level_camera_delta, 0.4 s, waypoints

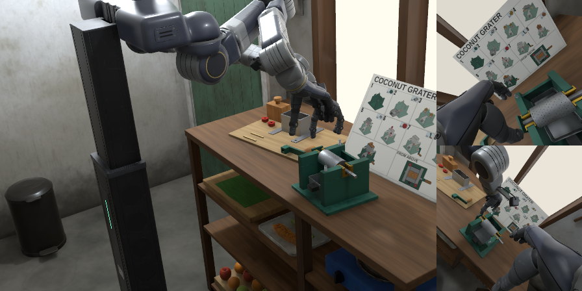R 174 562 1305, -1 100 0, 76 0 65, 96, tips 15 -12 123, 21 106 124, 4 106 125, -13 107 122, -28 104 102. L 257 694 1537, -9 100 -5, -90 -10 -43, 72, tips 15 -3 125, 24 -90 125, 7 -90 126, -10 -40 66, -21 -39 59. Base. Camera 870, -4 42 91, 99 10 0

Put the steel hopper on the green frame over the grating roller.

R500500500 L483509642502491497499t500500500i500500500m500500500l500500500 B500500500
